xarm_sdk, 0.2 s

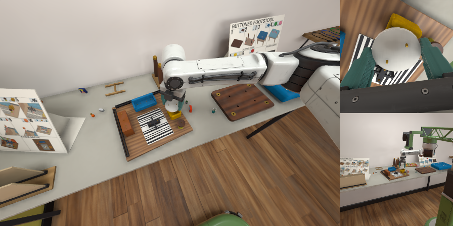R 816 46 117, 0 0 -100, -73 -68 0, 71. Base. Head -20 57. Camera 508 171 560, 51 -18 -84, -34 -94 0
arm.set_servo_cartesian([815.7, 45.9, 116.7, 179.9, 0.0, -46.8])
arm.set_gripper_position(642)
base.move(0.0, 0.0, 0.0)
head.move(-20.0, 57.4)

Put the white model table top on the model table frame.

arm.set_servo_cartesian([804.5, 93.2, 106.9, 180.1, 0.1, -56.1])
arm.set_gripper_position(553)
